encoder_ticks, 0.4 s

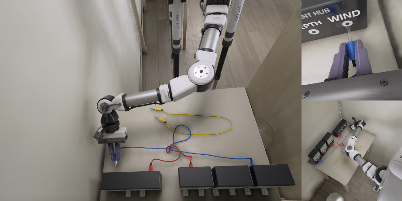R joints 14 79 91 72 147 83 -89, 794 -483 67, 73 -3 -68, -4 -100 0, 12. Torso joints 688. Base. Camera 949 -243 782, -49 -10 -87, 4 99 -14
2208,2951,3083,2869,3723,2991,1034,12,688,0,0,2048

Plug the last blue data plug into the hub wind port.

2210,2938,3078,2838,3709,2965,1050,0,688,0,0,2048
